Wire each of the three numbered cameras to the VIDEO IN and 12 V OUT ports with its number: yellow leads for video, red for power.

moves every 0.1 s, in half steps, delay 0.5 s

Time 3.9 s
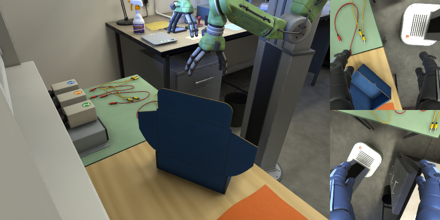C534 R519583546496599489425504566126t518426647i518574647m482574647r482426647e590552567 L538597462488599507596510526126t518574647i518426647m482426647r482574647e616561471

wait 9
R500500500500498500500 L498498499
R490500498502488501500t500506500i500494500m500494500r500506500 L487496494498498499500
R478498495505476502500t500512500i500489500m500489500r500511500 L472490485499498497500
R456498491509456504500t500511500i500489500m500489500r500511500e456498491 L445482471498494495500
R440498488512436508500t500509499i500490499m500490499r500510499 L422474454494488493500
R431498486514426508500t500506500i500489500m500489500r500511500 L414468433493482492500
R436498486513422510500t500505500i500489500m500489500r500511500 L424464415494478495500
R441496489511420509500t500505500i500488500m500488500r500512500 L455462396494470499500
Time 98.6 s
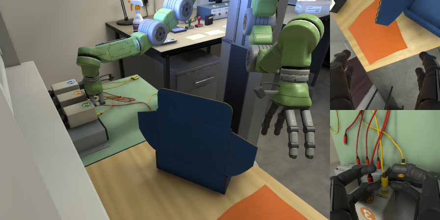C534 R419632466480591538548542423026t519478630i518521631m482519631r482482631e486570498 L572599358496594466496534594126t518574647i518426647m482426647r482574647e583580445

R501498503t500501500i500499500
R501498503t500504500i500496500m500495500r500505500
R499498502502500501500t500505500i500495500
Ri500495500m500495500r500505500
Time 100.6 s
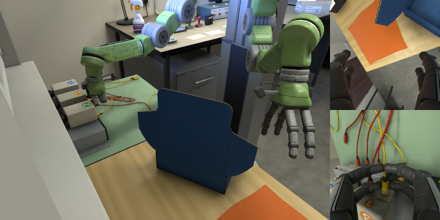C534 R420633467478590537550543425000t519493632i518505632m482513630r482487631e488572500 L572599358496594466496534594126t518574647i518426647m482426647r482574647e583580445

R477492487
R477492487
hold
R488496492
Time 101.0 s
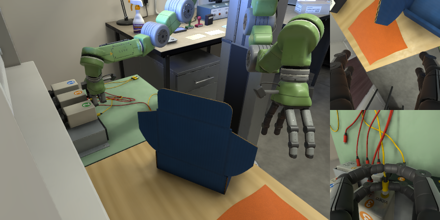C534 R419633467479590537550543425000t519493631i518505632m482511629r482490629e486571499 L573599358496594466496534594126t518574647i518426647m482426647r482574647e583580445

R493494497m500474481
R498494499
R504494502
R507494503
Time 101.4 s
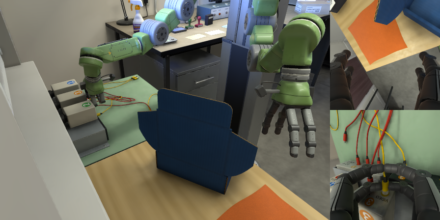C534 R418633467478590537550543425000t519493631i518505632m482511628r482489629e485569497 L573599358496594466496534594126t518574647i518426647m482426647r482574647e583580445

hold
hold
hold
Rt500518484i500473475m500475482r500525481
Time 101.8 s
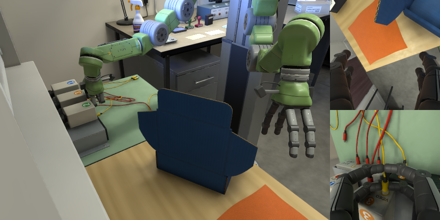C534 R418633467478590536550543425000t519493631i518505632m482511629r482489629e486571499 L572599358496594466496534594126t518574647i518426647m482426647r482574647e583580444

Rt500508492i500486487m500486491r500514490
Rt500493499i500506496m500501499r500499498
Rt500487500i500515499m500508501r500492501
R505498504t500487501i500517500m500509501r500491501
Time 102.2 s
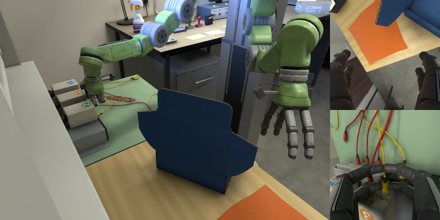C534 R418633467478590537550543425000t519493631i518505632m482511629r482489630e487571499 L572599357496594466496534594126t518574647i518426647m482426647r482574647e583580445

Rt500493501i500511502m500508502r500492501
Ri500504501m500503501r500497501
hold
R502494501m500499500r500501500
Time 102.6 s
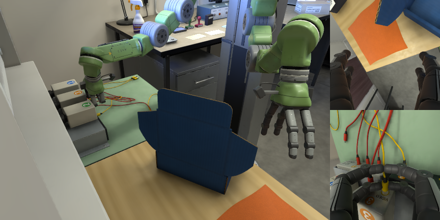C534 R419633467478590537550543425006t519487630i518509629m482514629r482486630e487571499 L572599358496594466496534594126t518574647i518426647m482426647r482574647e583580445

R507480499
R522468501494498499500
R544460515479494502500
R569468527472480503500
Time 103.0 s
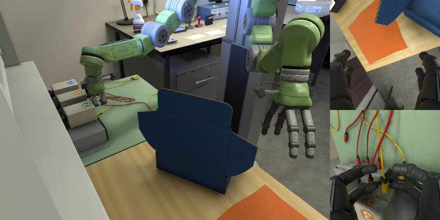C534 R419633467478590537550543425024t519480631i518520631m482520631r482480631e487571499 L572599358496594466496534594126t518574647i518426647m482426647r482574647e583580445

R590486523473452507500
R603506514479430508500
R609520506489416506500
R607530500499412497500
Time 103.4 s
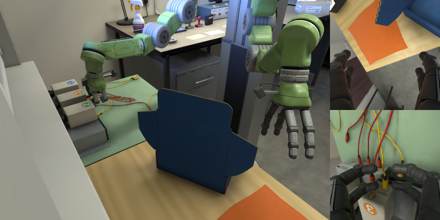C534 R423627467477592530551538423024t519480631i518520631m482520631r482480631e492576503 L572599357496594466496534594126t518574647i518426647m482426647r482574647e583580445

R607540496509410489500
R606546493517410481500
R606552493524412476500
R604554492525414474500
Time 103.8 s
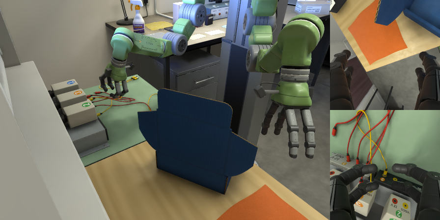C534 R444627469465594502580531448024t519480631i518520631m482519631r482480631e513591523 L573599358496594466496534594126t518574647i518426647m482426647r482574647e583580445

R596556491522422477500
R576554493517438481500
R543544497509466489500
R515532500502486496500
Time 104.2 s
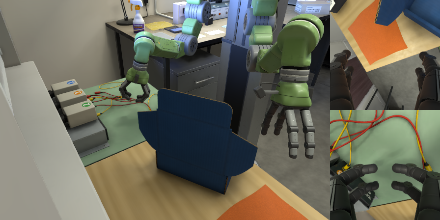C534 R466636467479598494597522511024t519480631i518520631m482519631r482480631e523594532 L572599358496594466496534594126t518574647i518426647m482426647r482574647e583580444

R503516503
hold
hold
hold
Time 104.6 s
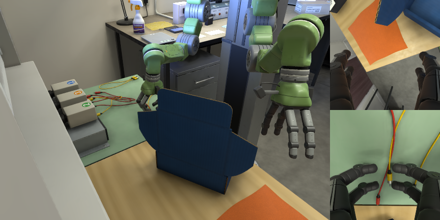C534 R482647465493600500584506553024t519480631i518520631m482519631r482480631e524594531 L572599358496594466496534594126t518574647i518426647m482426647r482574647e583580445

hold
R500508500500502500500t500502500i500498500m500498500r500502500
R501514503t500502499i500497499m500497499r500504499
R507516508501498498500t500507496i500489495m500489495r500511495
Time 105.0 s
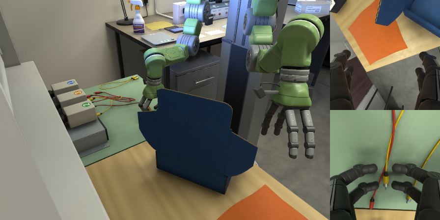C534 R483650465493600500584506555024t519480631i518520631m482519631r482480631e525595532 L572599358496594466496534594126t518574647i518426647m482426647r482574647e583580445

R514512513501490498500t500501499i500498499m500497499r500502499
R519506517500478500500t500505498i500492497m500492497r500508497
R521502521500468500500t500498502i500504502m500505502r500495503
R519502522500464500500i500504502m500505502r500493504
R517502521500464500500r500491505
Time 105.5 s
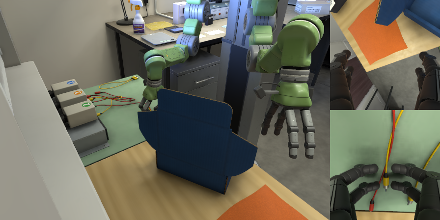C534 R483652466494600500584505554016t519483630i518516629m482515629r482485629e525595532 L572599358496594466496534594126t518574647i518426647m482426647r482574647e583580445

R514504522500462500500r500492505
R514504522501462498500
R507506514503476493500r500495504
R499504502505490489500r500499501
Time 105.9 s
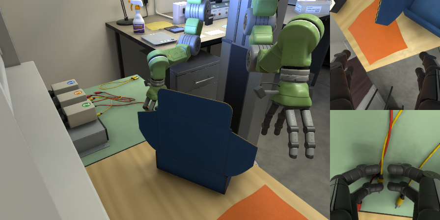C534 R487653469494600499571505570015t519484630i518515629m482515629r482487628e528595537 L572599358496594466496534594126t518574647i518426647m482426647r482574647e583580445

R497500497504498491500r500503498
hold
hold
hold
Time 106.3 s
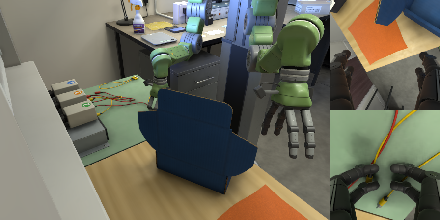C534 R490653472496600498553503585018t519483630i518517630m482517630r482479633e530595540 L572599358496594466496534594126t518574647i518426647m482426647r482574647e583580445

R498488499499508502500t500499500i500502501m500502501r500499500
R495480496499518502500
R488484488498540504500m500501500
R481492483497560507500
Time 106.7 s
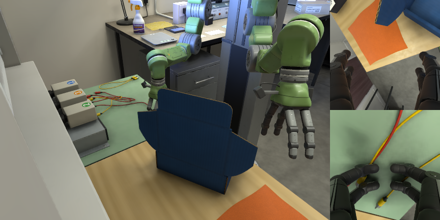C534 R489654472501600500552500585018t519483630i518517630m482517630r482482631e528595538 L572599357496594466496534594126t518574647i518426647m482426647r482574647e583580445

R479498479499570508500
R479500477499568508500
R485500484499552506500
R491500491500534504500
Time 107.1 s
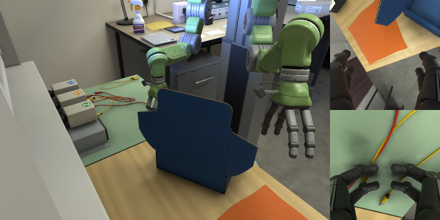C534 R488651470499600500564501577020t519482631i518519631m482518631r482481631e527595537 L572599358496594466496534594126t518574647i518426647m482426647r482574647e583580445

R496500498499518502500
hold
R501498503
hold
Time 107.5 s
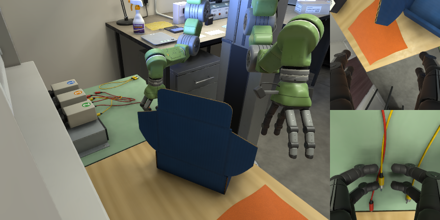C534 R484651466493600501591506540021t519482631i518519631m482518630r482481631e525595533 L572599358496594466496534594126t518574647i518426647m482426647r482574647e583580445

R499500502500498500500i500499500r500501500
R497506501504488495500t500503499i500496498m500497499r500504498
R496512500507478490500t500501500i500498500m500499500r500502500
R496512500504482491500t500502499i500496498m500496498r500504498
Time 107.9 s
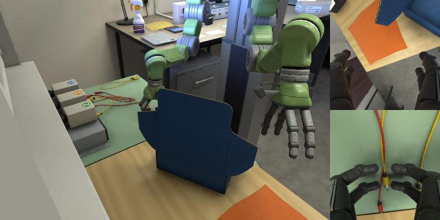C534 R483651465493600501594507533021t519482631i518519631m482518630r482481631e525595532 L572599358496594466496534594126t518574647i518426647m482426647r482574647e583580445

R499510502502492496500t500499501i500501501m500500501r500500501
R509504509500494500500
R515500511500490500500
R518498513500480500500m500501500r500499500
R518500513500470500500
